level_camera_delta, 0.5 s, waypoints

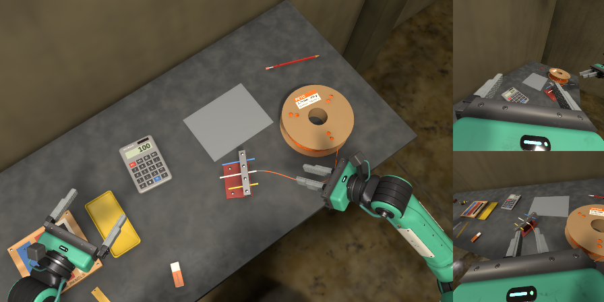R 188 1060 363, -77 49 40, 51 10 85, 28. L -270 958 255, 44 14 89, 89 3 -45, 110. Camera 2086, 0 93 37, 100 0 0

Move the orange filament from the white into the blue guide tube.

R436573536502474448500 L500500500500500500500
